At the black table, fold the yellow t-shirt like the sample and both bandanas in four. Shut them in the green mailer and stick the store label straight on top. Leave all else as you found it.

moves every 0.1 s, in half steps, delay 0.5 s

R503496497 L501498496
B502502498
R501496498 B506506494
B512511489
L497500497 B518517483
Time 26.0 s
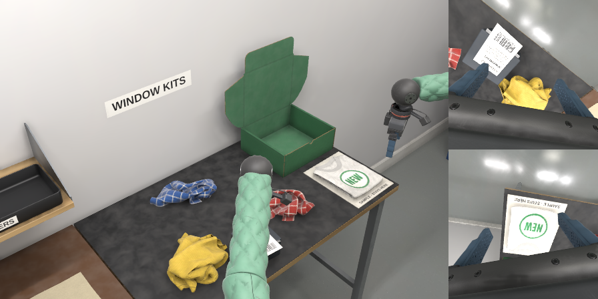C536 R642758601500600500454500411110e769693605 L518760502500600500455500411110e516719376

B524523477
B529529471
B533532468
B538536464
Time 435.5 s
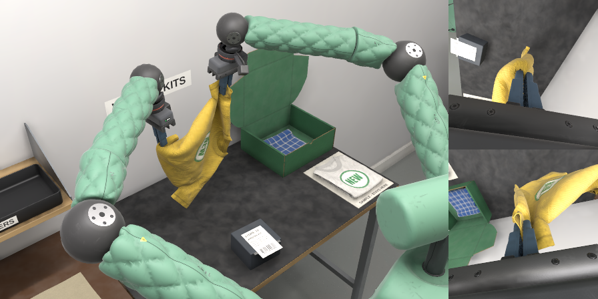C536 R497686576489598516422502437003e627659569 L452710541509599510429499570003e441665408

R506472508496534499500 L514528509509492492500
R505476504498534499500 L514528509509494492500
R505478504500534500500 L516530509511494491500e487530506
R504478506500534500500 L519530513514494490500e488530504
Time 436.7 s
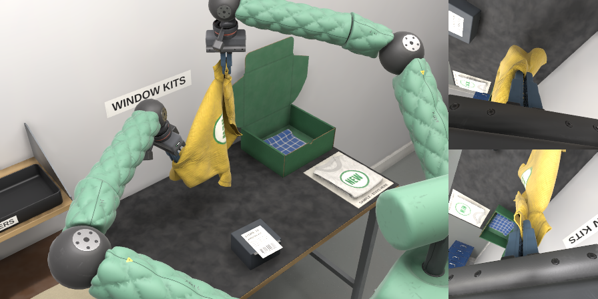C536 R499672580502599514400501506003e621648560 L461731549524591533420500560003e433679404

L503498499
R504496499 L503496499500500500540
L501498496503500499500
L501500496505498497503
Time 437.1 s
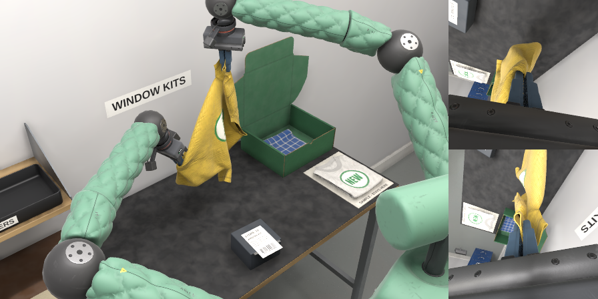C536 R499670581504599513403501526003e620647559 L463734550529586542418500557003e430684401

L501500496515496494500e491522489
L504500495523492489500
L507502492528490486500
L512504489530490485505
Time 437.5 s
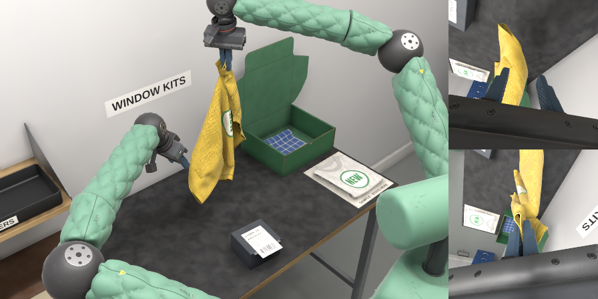C536 R499670581504599513403500526003e620647559 L462734550529586542418500557046e430684401

L513506487530488485500
L513506485530488485500e485548457
L516508482528490484500e487546458
L519508481530490485505
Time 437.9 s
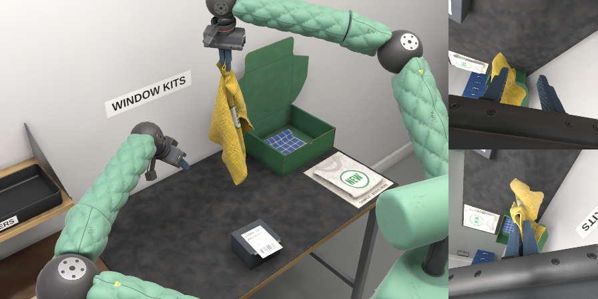C536 R499670580504599513403500526003e619647559 L463736549533576557414498552054e427689393

L521510480530490485500
L522510478528490486500
L517508480523492489500
L515506486518494491500
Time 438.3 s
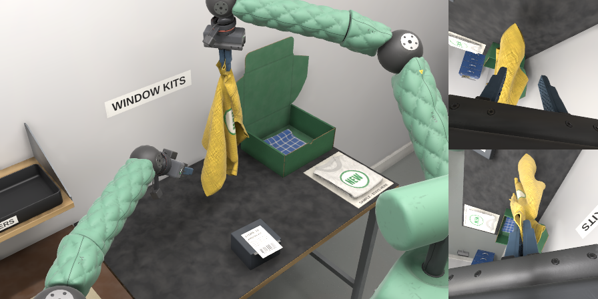C536 R499670581504599513403500526003e620647559 L465737546535560572411498545054e424697382

hold
hold
hold
hold
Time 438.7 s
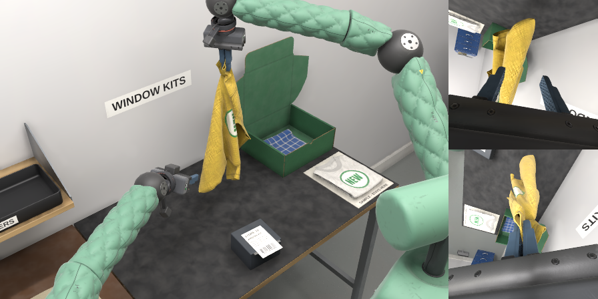C536 R499670580504599513403500526003e620647559 L468740542534542584408499538059e423704372

hold
hold
hold
hold
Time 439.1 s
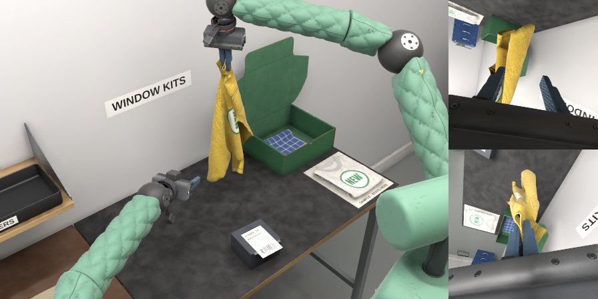C536 R499670581504599513403500526003e620647559 L469740541534538586407499537059e423705371

hold
hold
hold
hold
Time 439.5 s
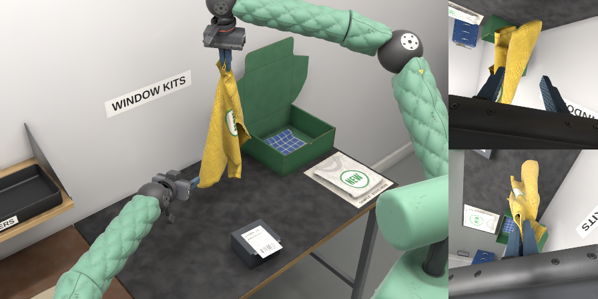C536 R499670580504599513403500525003e620647559 L469740541534538586407499537059e423705371

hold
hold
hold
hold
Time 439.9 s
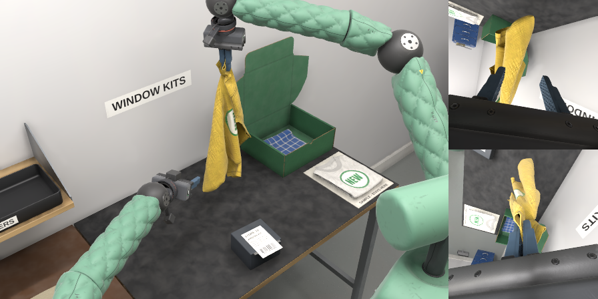C536 R499670581504599513403500526003e620647559 L469740541534538586407499537059e423705371

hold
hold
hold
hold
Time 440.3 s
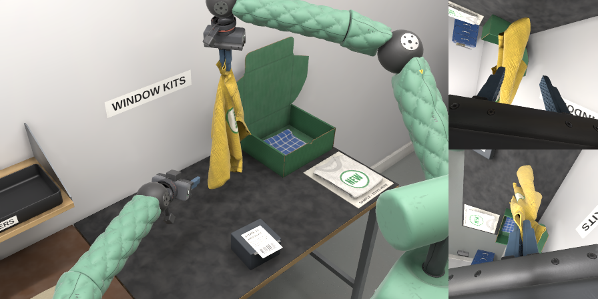C536 R499670581504599513403500526003e620647559 L469740541534538586407499537059e423705371

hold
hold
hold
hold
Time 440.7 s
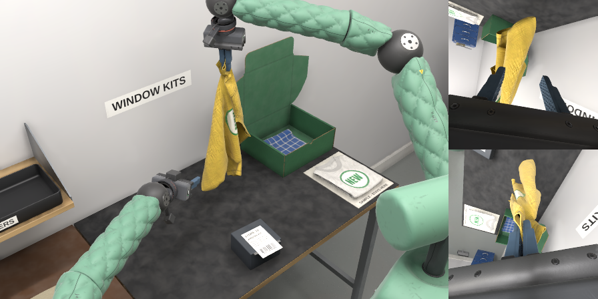C536 R499670581504599513403500526003e620647559 L469740541534538586407499537059e423705371

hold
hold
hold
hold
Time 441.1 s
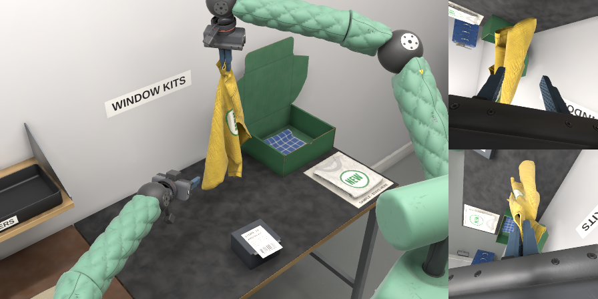C536 R499670581504599513403500526003e620647559 L469740541534538586407499537059e423705371

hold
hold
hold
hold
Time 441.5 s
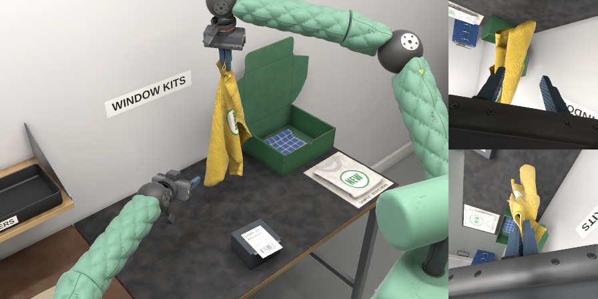C536 R499670581504599513403500526003e620647559 L469740541534538586407499537059e423705371

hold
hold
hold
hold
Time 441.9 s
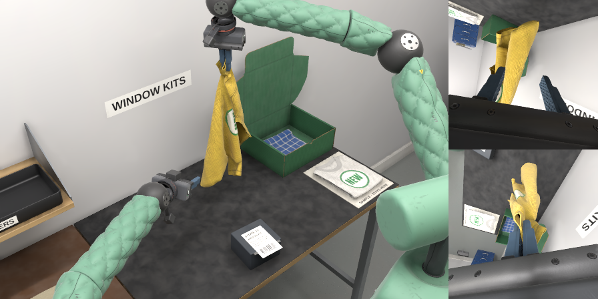C536 R499670581504599513403500526003e620647559 L469740541534538586407499537059e423705371

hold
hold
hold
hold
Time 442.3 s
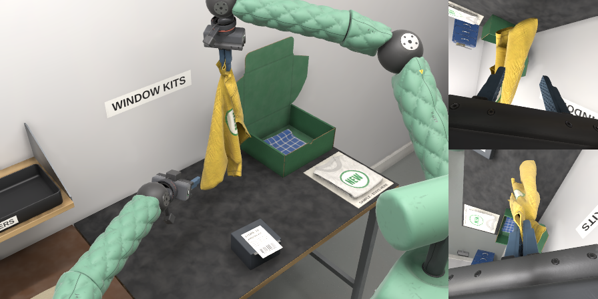C536 R499670581504599513403500526003e620647559 L469740541534538586407499537059e423705371

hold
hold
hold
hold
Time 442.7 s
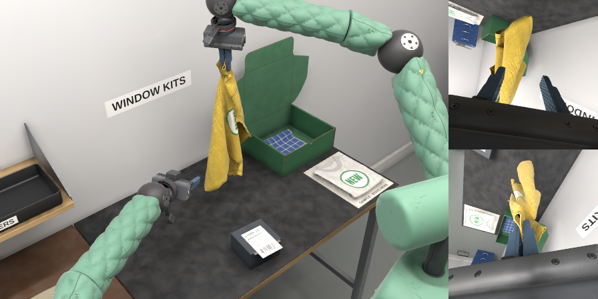C536 R499670581504599513403500526003e620647559 L469740541534538586407499537059e423705371

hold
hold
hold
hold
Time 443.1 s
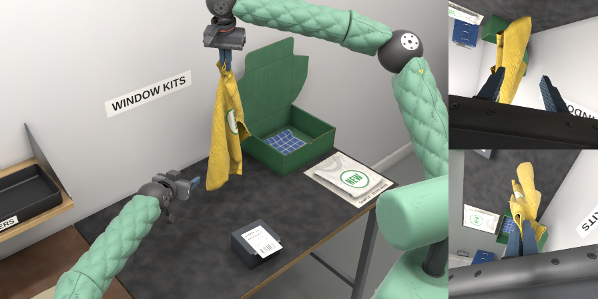C536 R499670581504599513403500526003e620647559 L469740541534538586407499537059e423705371

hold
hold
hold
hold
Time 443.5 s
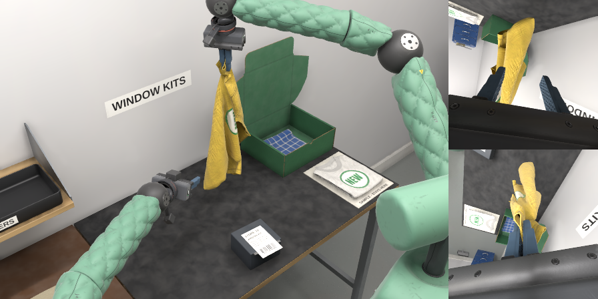C536 R499670581504599513403500526003e620647559 L469740541534538586407499537059e423705371

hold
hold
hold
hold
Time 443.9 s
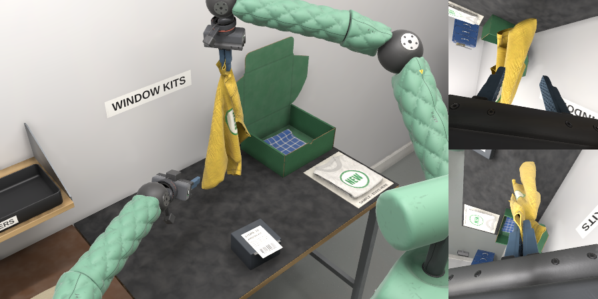C536 R499670581504599513403500526003e620647559 L469740541534538586407499537059e423705371

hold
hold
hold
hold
